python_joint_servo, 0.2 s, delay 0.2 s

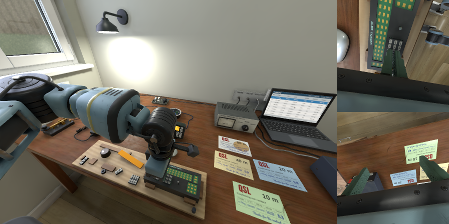R joints 143 68 -81 122 -71 107 -122, 412 -317 193, 0 0 -100, 0 100 0, 110. L joints 141 33 -103 121 -82 80 -6, 429 109 63, 1 0 -100, -100 2 -1, 4. Torso joints 266. Base. Camera 241 28 438, 80 26 -53, 31 -95 0
right.servo_j([2.492, 1.179, -1.416, 2.129, -1.234, 1.869, -2.132])
right.gripper.move(0.110)
left.servo_j([2.452, 0.577, -1.795, 2.105, -1.428, 1.392, -0.100])
left.gripper.move(0.004)
torso.move(0.266)
base.move(0.000, 0.000, 0.000)

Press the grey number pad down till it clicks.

right.servo_j([2.491, 1.177, -1.417, 2.125, -1.235, 1.868, -2.133])
left.servo_j([2.429, 0.574, -1.810, 2.104, -1.459, 1.377, -0.094])
left.gripper.move(0.007)
